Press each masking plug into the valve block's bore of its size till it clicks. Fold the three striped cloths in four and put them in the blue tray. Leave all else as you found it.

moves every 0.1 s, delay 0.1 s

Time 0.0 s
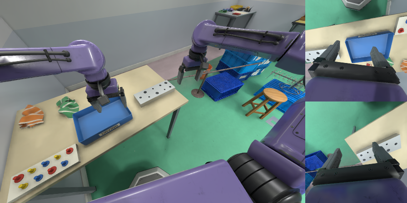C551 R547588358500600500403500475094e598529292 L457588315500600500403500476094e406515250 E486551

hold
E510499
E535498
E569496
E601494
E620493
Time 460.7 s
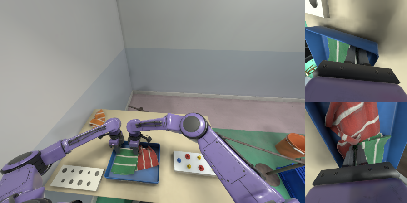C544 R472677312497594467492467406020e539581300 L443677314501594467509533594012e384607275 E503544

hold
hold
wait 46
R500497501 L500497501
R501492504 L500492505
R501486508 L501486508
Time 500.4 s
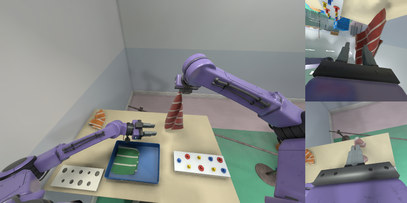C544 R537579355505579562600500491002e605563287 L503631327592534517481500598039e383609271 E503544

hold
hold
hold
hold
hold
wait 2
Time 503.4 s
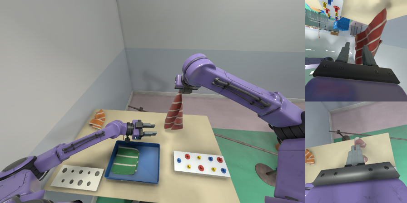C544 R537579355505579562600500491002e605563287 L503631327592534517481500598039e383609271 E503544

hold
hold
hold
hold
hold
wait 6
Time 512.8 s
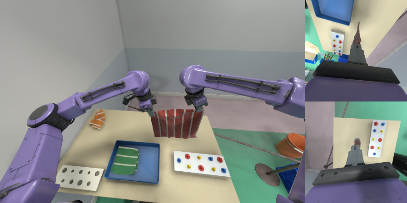C544 R558597334542591506514500401002e602542281 L499607335523597500502500600002e410573305 E503544

R501519491500514503500 L499501498501505515500
R501515492499511502500 L499501498500504511500
R500511494499509502500 L499501498500503508500
R499506497 L499500499
hold
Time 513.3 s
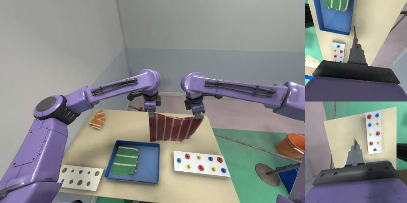C544 R558605330538593497493500400002e603543281 L498607335502600500509500600002e419566307 E503544

hold
hold
hold
hold
hold
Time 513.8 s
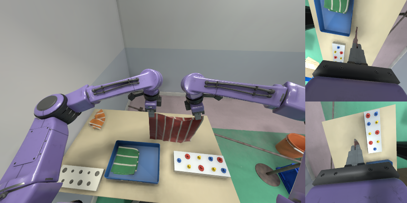C544 R558606329537593496491499400002e603543281 L498607335501600500509500600002e420565307 E503544

hold
hold
hold
hold
hold
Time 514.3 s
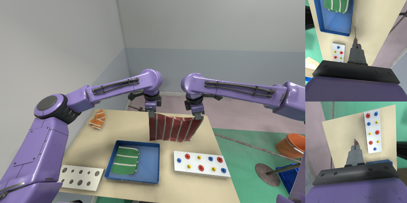C544 R558606329537593496491499400002e603543281 L498607335501600500509500600002e420565307 E503544

hold
hold
hold
hold
hold
hold
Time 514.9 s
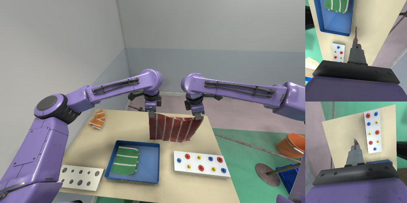C544 R558606329537593496491499400002e603543281 L498607335501600500509500600002e419565307 E503544

hold
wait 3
R500500499501500502500
R501501499501500505500 L500501500
R502502500501501509500e517513493 L500502500
R502503500501501513500 L499504500
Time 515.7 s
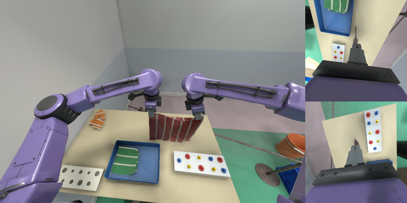C544 R558606329535594497492500400002e605544280 L498607335501600500509500600002e420565307 E503544

R502505501502501516500 L499508500
R501508501502500518500 L499511501e499510501
R501513506503500518500 L500515506502500500500e502512502
R502517513505499517500 L501518513504500500500e502515502
R502521520506499514500 L502521520505500500500e503518502
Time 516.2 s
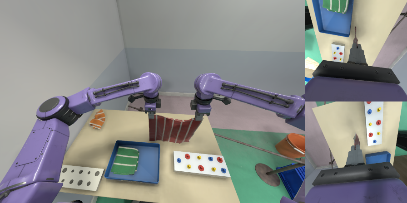C544 R559609330511599499491500400002e615553275 L498611335501600500509500600002e419568308 E503544

R502522525507500510500 L502523524506500500500
R502523527507500505500 L502523526506500499500
R502523528506500502500 L502524527506500499500
R502523527506500500500e495514510 L502523527506500499500
R502523527506500499500 L502523527506500500500
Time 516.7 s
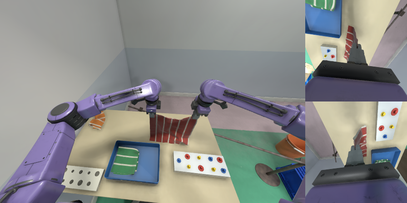C544 R560619341497600508491508401002e618562274 L499622346501600508509492599002e421576308 E503544

R502523528506501499500 L502522527506501500500
R502522528506501499500 L502522527506501499500e507518500
R502523528506500499500 L503522527506500499500
R502523527506500499500 L502523527506500499500
R502522528506500499500 L502523527506500499500
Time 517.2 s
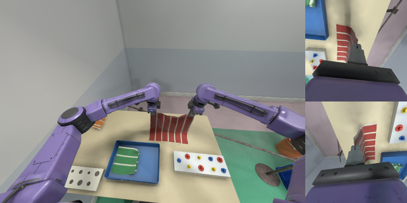C544 R561630353498599517491516402002e615567279 L500632358502599516509483598002e425583309 E503544

R502522528506500500500 L503522527506500499500
R502522528506500500500e490514511 L503522527506500499500e512515499
R502522528506500500500e489515512 L503522528506500500500
R502522528505500499500e488515512 L502522528505500500500
R502521528505500499500 L502521528505500500500
